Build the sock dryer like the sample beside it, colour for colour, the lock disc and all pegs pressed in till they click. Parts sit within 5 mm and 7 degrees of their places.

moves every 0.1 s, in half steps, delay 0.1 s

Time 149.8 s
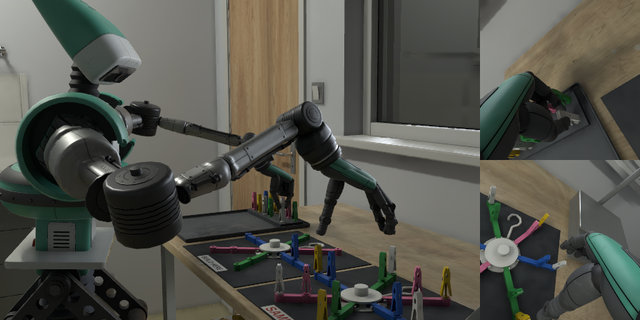C508 R556568499499600500599501516096t515488623i521606624m504606625r487607622l472604602e473543437 L536596684500600500409500458000t515464624i516442625m507456567r491460559l479460553e431526677

L498490501t503473488i505526487m500500497l500499499
L498474501t504471487i506527486
L500454500i506528486m500499498r500499499l500499499
L501430497r500499499l500499499
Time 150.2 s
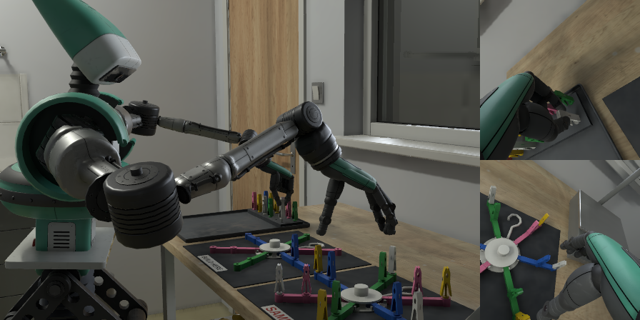C508 R556568499499600500599501516096t515488623i521606624m504606625r487607622l472604602e473543437 L536591684500600500409500458000t515463624i516443625m507455564r490459557l478459552e430525678

L500412491r500499499
L500414473
L503430447e505480496
L505456420r500499499e515480495
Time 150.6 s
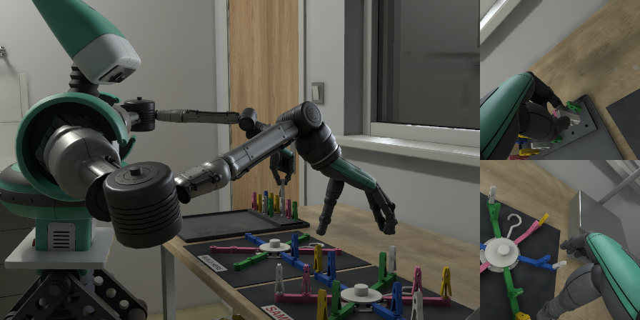C508 R556568499499600500599501516096t515488623i521606624m504606625r487607622l472604602e473543437 L536575680500600500409500458000t515463624i516443625m507455563r490458557l478458551e428524678

L507480396501498502500e525480492
L508496380e535480490
L510498375500498500500
L509500376500498500500
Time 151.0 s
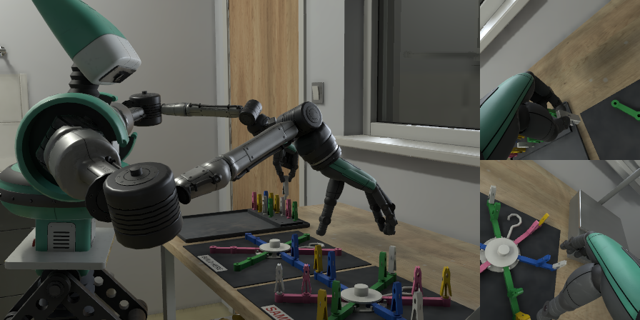C508 R556568499499600500599501516096t515488623i521606624m504606625r487607622l472604602e474543437 L538571653500600500410500457000t515463624i516443625m507455563r490457556l478458551e436518675

L507500377
L509500376500498500500e565474469
L509500376e573472458
L509498376e576476450
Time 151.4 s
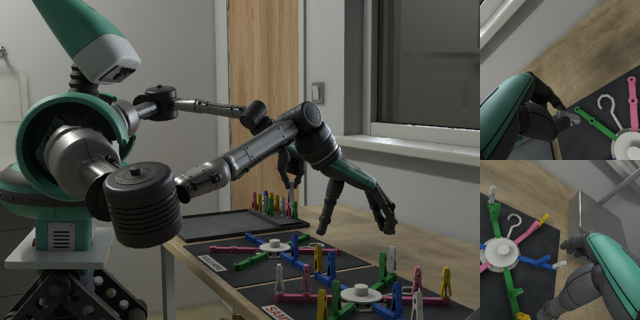C508 R556568499499600500599501516096t515488623i521606624m504606625r487607622l472604602e473543437 L540571626500600501410501456000t515463624i516443625m507455563r490457556l478458551e450513668

L507500377498498501500e575478444
L507500377e575480435
L509498376500498500500e576482423
L508502378e572490418
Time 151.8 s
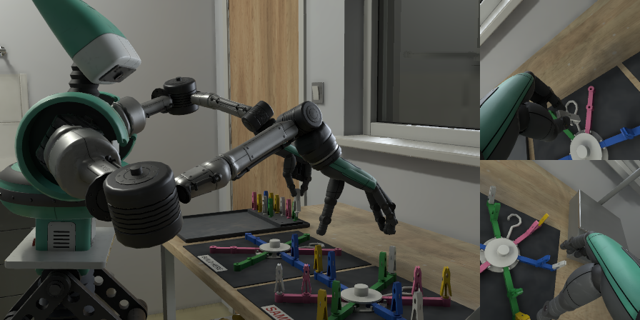C508 R556568499499600500599501516096t515488623i521606624m504606625r487607622l472604602e473542437 L541571603500600501411500455000t515463624i516443625m507455563r490457556l478458551e462509659

L508504383500498500500e563494418
L505518400e553506425
L505538424e541514438
L504558454e529524459
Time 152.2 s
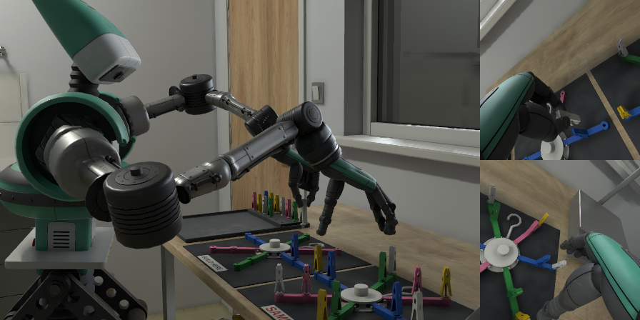C508 R556568499499600500599501516096t515488623i521606624m504606625r487607622l472604602e473542437 L543574579499600501411500453000t515463624i516443625m507455563r490457556l478458551e476508641

L501568479e522530476
L500566496500500500500e511526490
L498550501e508524494
L500526500e504514498
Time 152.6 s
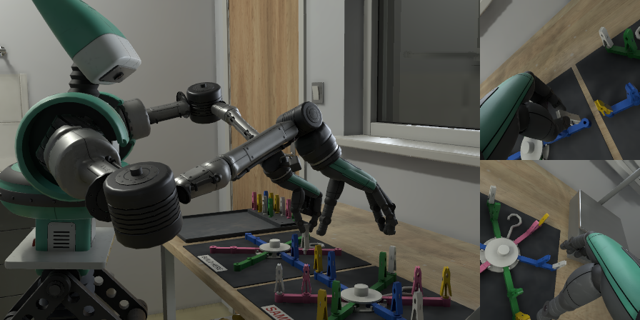C508 R556568499499600500599501516096t515488623i521606624m504606625r487607622l472604602e473543437 L543589575499600501412500453000t515463624i516443625m507455563r490457556l478458551e482515634

L500510500
hold
hold
hold
L499500498501502497500
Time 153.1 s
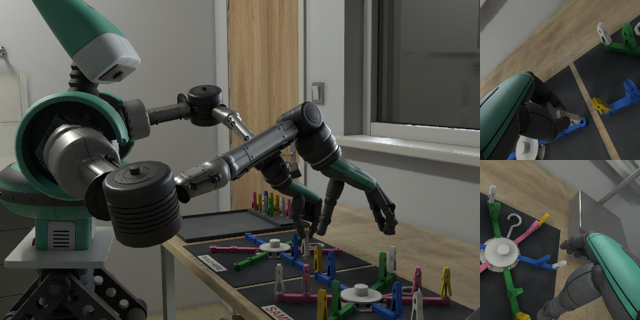C508 R556568499499600500599501516096t515488623i521606624m504606625r487607622l472604602e473542437 L543590575499600501412500453000t515463624i516443625m507455563r490457556l478458551e482516634

L499502498501506497500
L499508498501504497500
L500514500
L500516500
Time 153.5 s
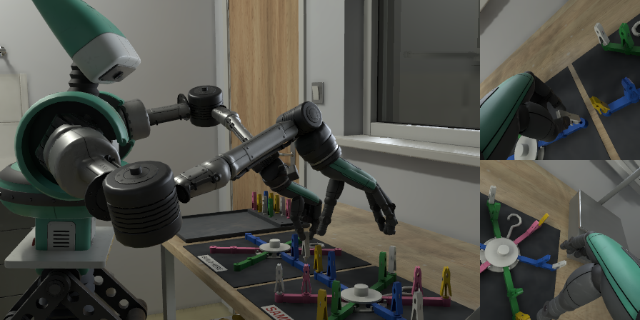C508 R556568499499600500599501516096t515488623i521606624m504606625r487607622l472604602e473542437 L543591574501600502410502456000t515463624i516443625m507455563r490457556l478458551e482516634

L500514500
L500514500
L500512500
L498510501
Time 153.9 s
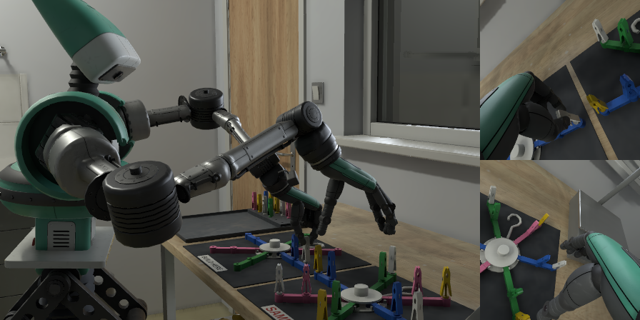C508 R556568499499600500599501516096t515488623i521606624m504606625r487607622l472604602e473542437 L543594574502600502410502455000t515463624i516443625m507455563r490457556l478458551e482518634

hold
hold
hold
L498516501
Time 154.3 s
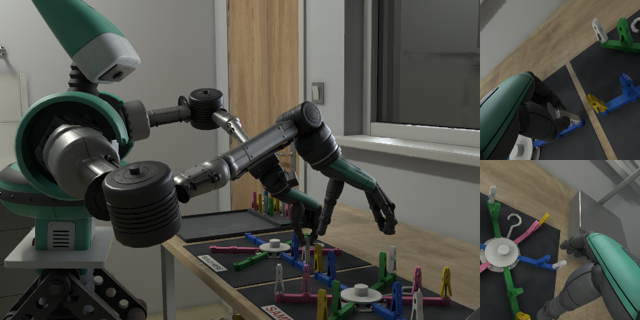C508 R556568499499600500599501516096t515488623i521606624m504606625r487607622l472604602e473542437 L543594574502600502410502455000t515463624i516443625m507455563r490457556l478458551e482518634

L498524501
L498526501
L497526504
L500522504
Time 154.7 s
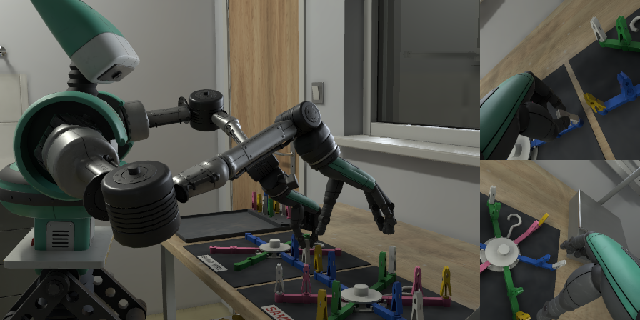C508 R555568499499600500599501516096t515488623i521606624m504606625r487607622l472604602e473542437 L543596574502600502411503455000t515463623i516443625m507455563r490457556l478458551e483519634

hold
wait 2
L497516504t502485495i503515495
L497512504t501500500i500501500
L499508503t500501500i500499500
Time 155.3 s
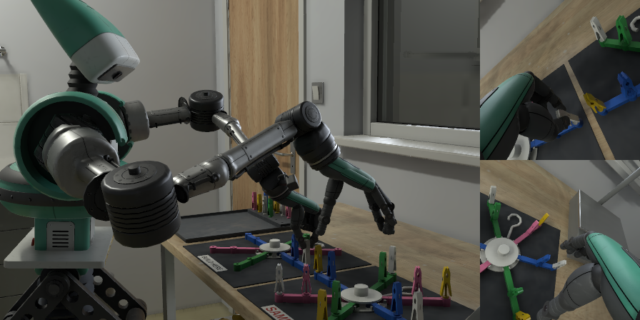C508 R555568499499600500599501516096t515488623i521606624m504606625r487607622l472604602e473542437 L543596574502600502411503455000t515463624i516442625m507455563r490457556l478458551e483519634

L498502501501502502500t500502500i499499500
L500494500t500501499i500499499
L500490500t500502500i500498500
L499486498t500507500i499493500m500502503r500500503l501502502e499488498
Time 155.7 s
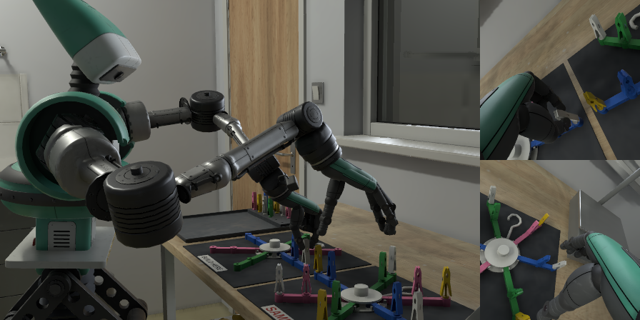C508 R556568499499600500599501516096t515488623i521606624m504606625r487607622l472604602e473542437 L543596574501600502410502456004t515466624i516440625m507455563r490457556l478458551e482519634

L500480500m500501503r500501504l501502503e496482502
L499466507498500501500m500501507r500502507l500502506
L501454520t500502501i500499500m500500505l500501505
L499452543496500502500r500499503
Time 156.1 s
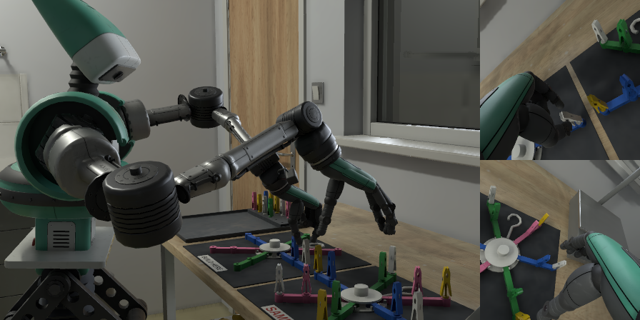C508 R556568499499600500599501516096t515488623i521606624m504606625r487607622l472604602e473542437 L543590575501600501410502456013t515472624i515433625m507456568r490459562l478461556e481515636

L497460568m499500502r500500502l501500502
L498476592m499500502r500500502e455486567
L500492609m500500502r500501502l500500501e447492570
L499498616m500500502l500500501
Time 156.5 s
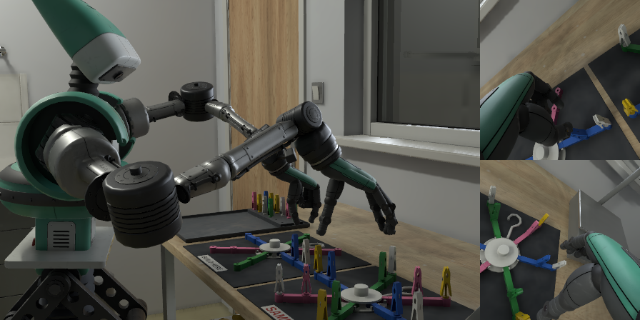C508 R556568499499600500599501516096t515488623i521606624m504606625r487607622l472604602e473542437 L543583591501600500410501456014t515473625i515433625m506457571r490459565l479461559e471512651

L498500619m500500502
L498500619m500500502
Re499500498 L497500617e437508553
L497498617
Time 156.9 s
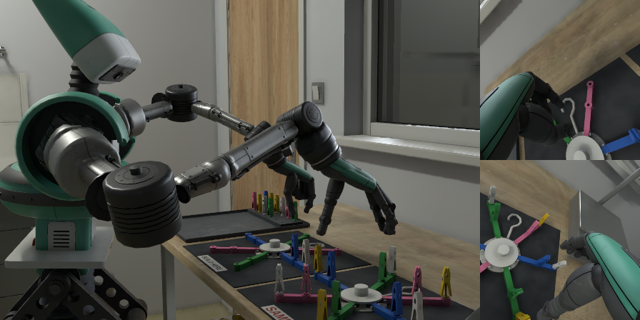C508 R556568499499600500599501516096t515488623i521606624m504606625r487607622l472604602e473542437 L543583614500600500410500456013t515473625i515433625m506457573r490460566l479461560e460515662

L500498618
L498500619
L497502617e448510525
L499500616
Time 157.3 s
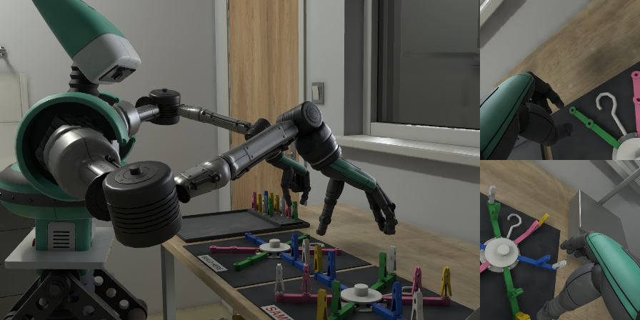C508 R556568499499600500599501516096t515488623i521606624m504606625r487607622l472604602e473542437 L542583643500600500410500456013t515473625i515433625m506457574r490460566l479461560e444518672

L500498618500498500500
L498498619
L498500619
L497500617
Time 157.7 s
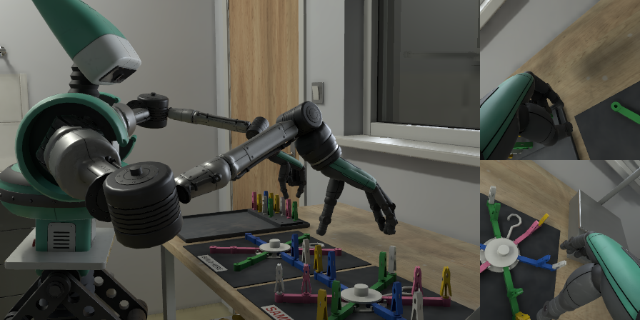C508 R556568499499600500599501516096t515488623i521606624m504606625r487607622l472604602e473542437 L542583669500600499410500456013t515473625i515433625m506457574r490460566l479461560e436521676

L498500614e491504504
Re502506504 L500504600
L500506582
L499510554
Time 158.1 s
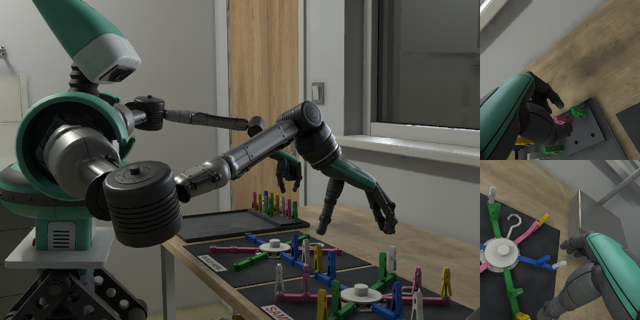C508 R556568500499600500599501516096t515488623i521606624m504606625r487607622l472604602e474543438 L541584692500600499410500456013t515473625i515433625m506457574r490460566l479461560e436523676

L499508530
L500506513
hold
hold
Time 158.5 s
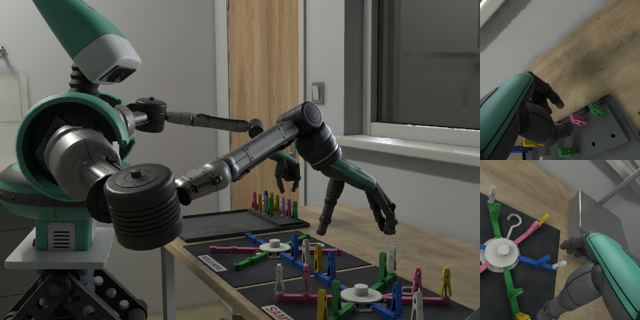C508 R556568499499600500599501516096t515488623i521606624m504606625r487607622l472604602e474543438 L541586698500600500410500456013t515473625i515433625m506457574r490460566l479461560e436523676

hold
hold
L500508500
L502518499500502500500
L502528499
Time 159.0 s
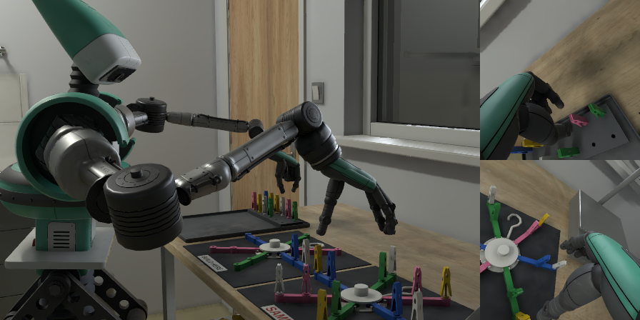C508 R556568499499600500599501516096t515488623i521606624m504606625r487607622l472604602e474543438 L541587698500600500410500456013t515473625i515433625m506457574r490460566l479461560e437524676

L502534499500502500500
L500534500e505502497
L500528500e505500497
L500518500
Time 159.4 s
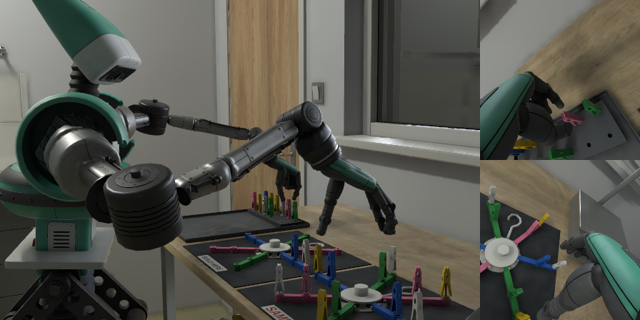C508 R556568499499600500599501516096t515488623i521606624m504606625r487607622l472604602e474543438 L542594698500600500410500457013t515473625i515433625m506457574r490460566l479461560e438525675

L498512501
hold
hold
hold
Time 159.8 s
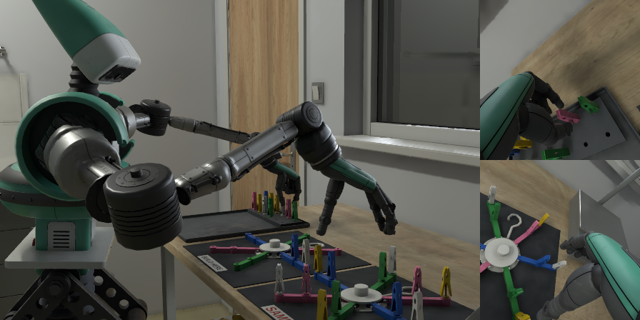C508 R556568499499600500599501516096t515488623i521606624m504606625r487607622l472604602e473543438 L542596698500600500410500457013t515473625i515433625m506457574r490460566l479461560e439525675

Lt500494500i500505500
hold
Lt500494500i500505500
Lt500494500i500505500
Lt500495500i501505500
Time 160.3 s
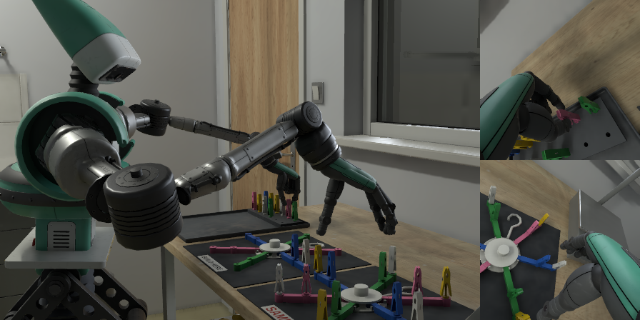C508 R556568499499600500599501516096t515488623i521606624m504606625r487607622l472604602e474543438 L542596698500600500410500457003t515466625i515439626m506457574r490460566l479461560e439525675

Lt500494500i501506500
Lt500497499i500503499
Lt501493497i501507497m500500499r500500499l500500499
Lt501488495i502511495m500500497r500500497l501500497
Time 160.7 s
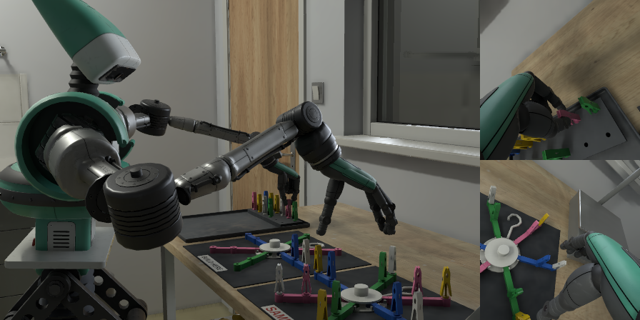C508 R556568499499600500599501516096t515488623i521606624m504606625r487607622l472604602e474543438 L542596698500600500410500457000t515464625i516441626m506457574r490459566l479461559e439525675

Li502511496
Lm500500497r500500497l501499497
Lm500500497r500500497l501500497
Lm500500497l500500498
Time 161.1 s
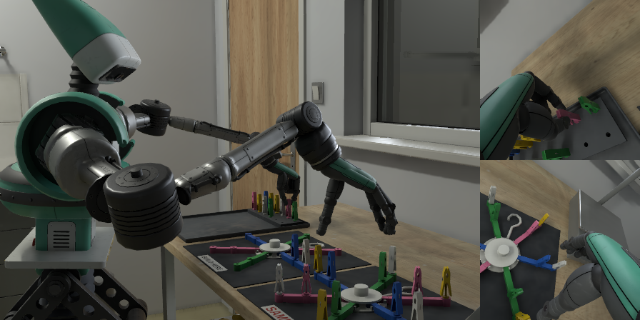C508 R556568499499600500599501516096t515488623i521606624m504606625r487607622l472604602e474543438 L542596698500600500410500457000t515463624i516441625m506456570r490460562l479461555e439525675

Lm500500497r500500497l500500498
hold
L500496500t502482493i503518493m500500497r500499498l500499498
L500490500t504472487i505528487m500500497
L499476498t504471487i506529486m500500497r499499498
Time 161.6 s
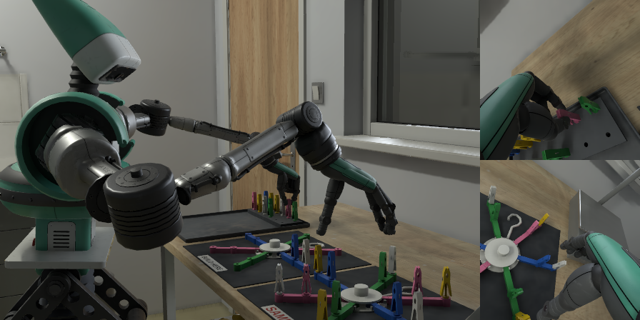C508 R556568499499600500599501516096t515488623i521606624m504606625r487607622l472604602e474543438 L542596698500600500410500457000t515463624i516442625m507456566r491459558l479460553e438525675

L499458498m500499498l500499499
L499436498t504471486m500499498r499499498
L501414493l500499499
L501414479500494500500
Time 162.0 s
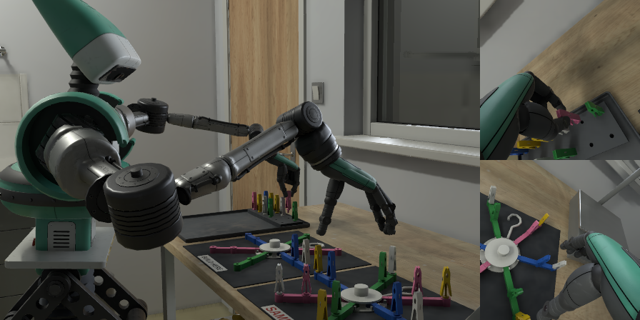C508 R556568499499600500599501516096t515488623i521606624m504606625r487607622l472604602e474543438 L542585698500600500410500457000t515463624i516442625m507455563r490458557l478459552e436523676

L505428455500484500500e500472496
L510452429501476502500
L514474404501468502500
L515492388501462502500
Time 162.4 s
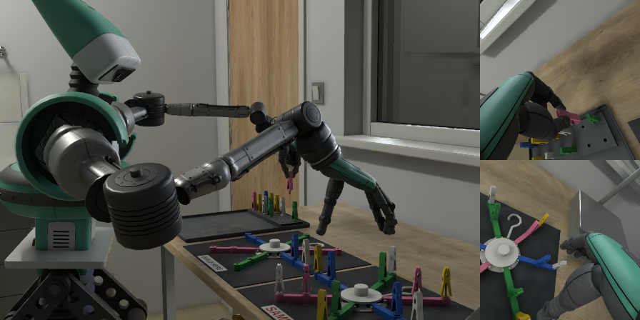C508 R556568499499600500599501516096t515488623i521606624m504606625r487607622l472604602e473543438 L543571686500600500417500445000t515462624i516442625m507455563r490458556l478458551e438518675

L516498381501460502500
L516500381500458500500e567468463
L516500381500458500500
L516500381500458500500
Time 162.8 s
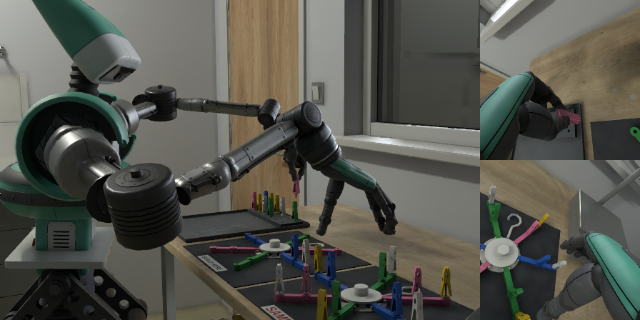C508 R556568499499600500599501516096t515488623i521606624m504606625r487607622l472604602e474543438 L547571661500600501437501422000t515462624i516442625m507455563r490458556l478458551e452512667

L515502379499458503500
L515500379499460503500e584482421
L517498380500460500500e580486412
L516500386500460500500e575500408
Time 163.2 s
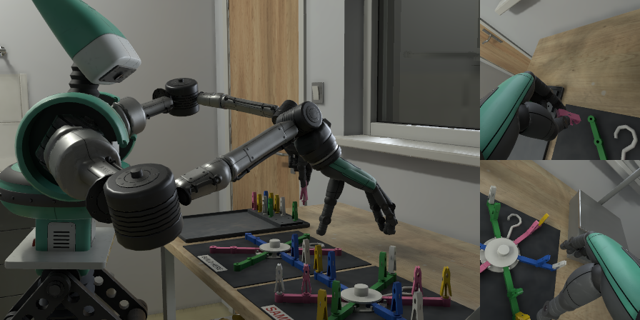C508 R556568499499600500599501516096t515488623i521606624m504606625r487607622l472604602e474543438 L550571635499600501464501407000t515462624i516442625m507455563r490458556l478458551e470509651

L513508389500462500500e565508406
L513522407500468500500
L510542433500478500500
L505560460500486500500
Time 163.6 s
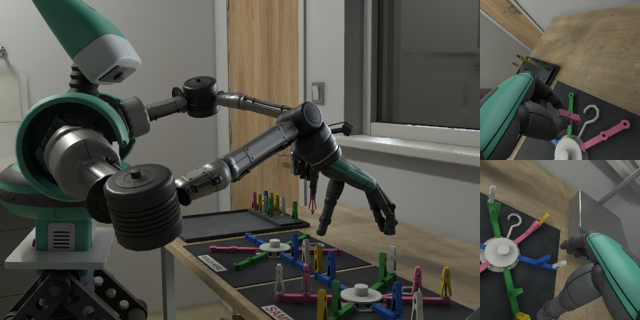C508 R556568499499600500599501516096t515488623i521606624m504606625r487607622l472604602e474543438 L553574613499600501489501401000t515462624i516442625m507455563r490458556l478458551e482513633

L501570484
L501564497
L500546500
L498526501
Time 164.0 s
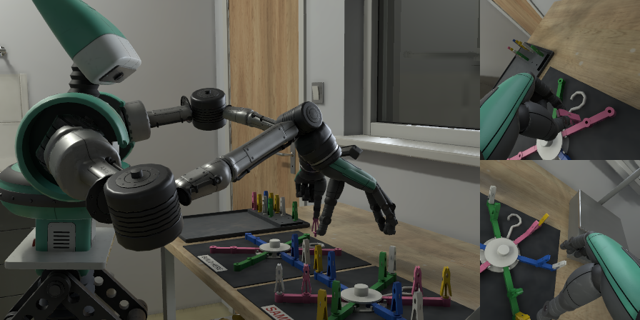C508 R556568499499600500599501516096t515488623i521606624m504606625r487607622l472604602e474543438 L553587609499600501494501400000t515462624i516442625m507455563r490458556l478458551e484519630

hold
hold
L500500500
L500500500
L502500499
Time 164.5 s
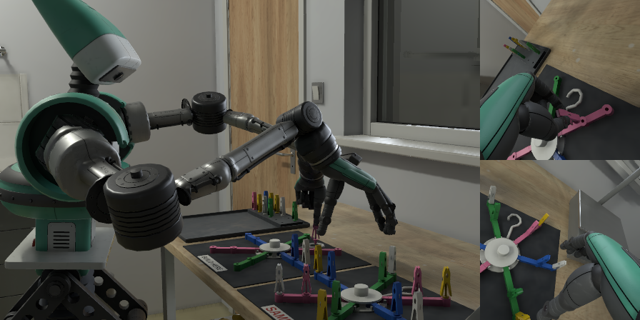C508 R556568499499600500599501516096t515488623i521606624m504606625r487607622l472604602e474543438 L553590609499600501493501400000t515462624i516442625m507455563r490458556l478458551e484521630

L504500498504498500500
L504504498
L502510499503500501500
L502514499e503502492
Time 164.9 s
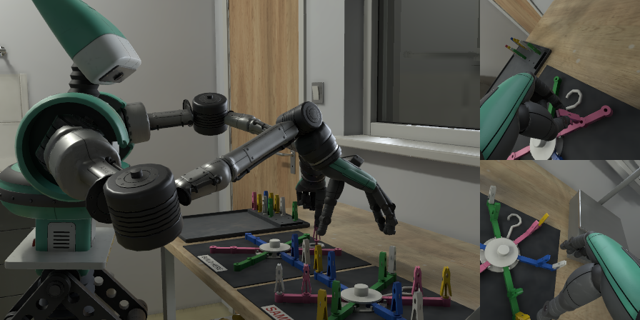C508 R556568499499600500599501516096t515488623i521606624m504606625r487607622l472604602e474543438 L554592609498600503494503400000t515462624i516442625m507455563r490458556l478458551e485522628

L500516500
L500514500
L500514500
L500512500
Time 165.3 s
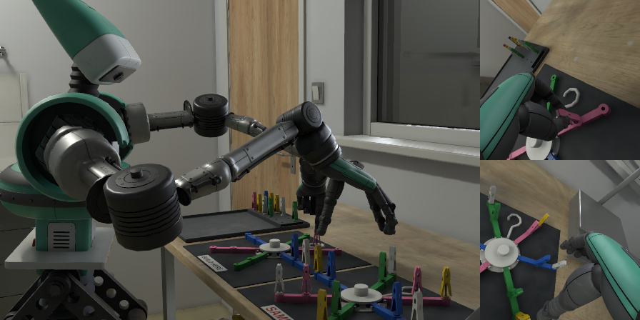C508 R556568499499600500599501516096t515488623i521606624m504606625r487607622l472604602e474543438 L554594609499600504494504400000t515462624i516442625m507455563r490458556l478458551e485522627

hold
hold
hold
L498500501
L498494501
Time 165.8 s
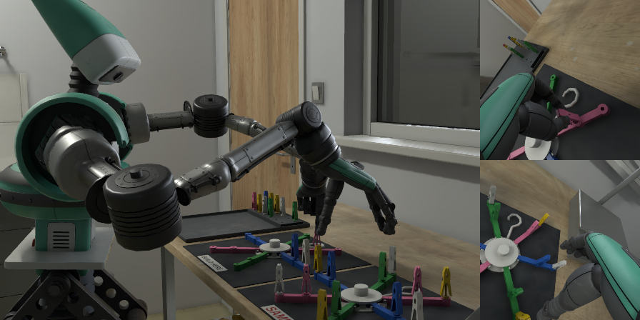C508 R556568499499600500599501516096t515488623i521606624m504606625r487607622l472604602e474543438 L554594609498600504494504400000t515462624i516442625m507455563r490458556l478458551e485522627

hold
L500496500
hold
hold
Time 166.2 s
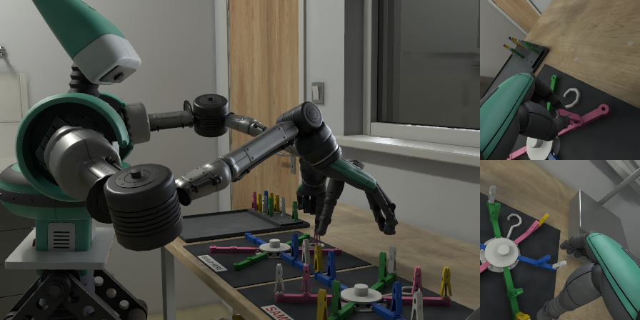C508 R556568499499600500599501516096t515488623i521606624m504606625r487607622l472604602e474543438 L554594609498600504494503400000t515462624i516442625m507455563r490458556l478458551e485522627

L498500501
L497502504
L497506504
L498510501
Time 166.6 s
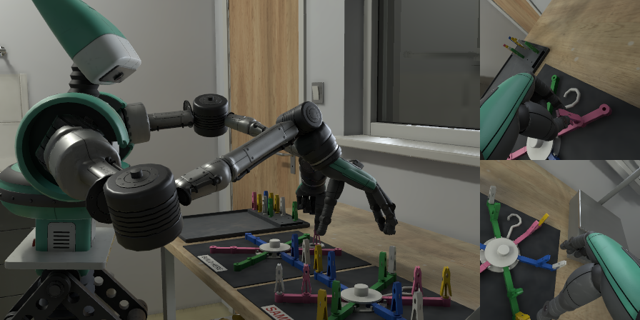C508 R556568499499600500599501516096t515488623i521606624m504606625r487607622l472604602e474543438 L554594609498600504494503400000t515462624i516442625m507455563r490458556l478458551e485522628

L498514501
L500516500t504472487i506529485r500499499
L500516500
hold
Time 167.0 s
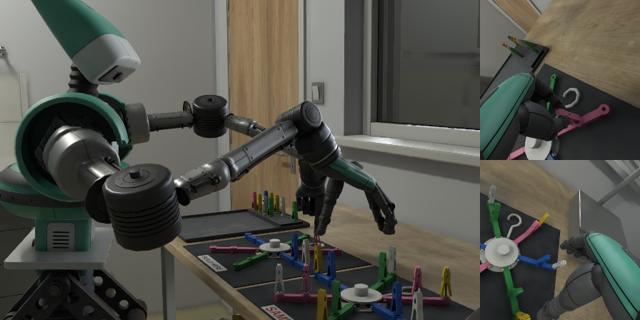C508 R555568499499600500599501516096t515488623i521606624m504606625r487607622l472604602e474543438 L554595609499600504494504400000t515462624i516442625m507455563r490457556l478458551e485523628

hold
L498508501
L498502501
L498498501
L500494500
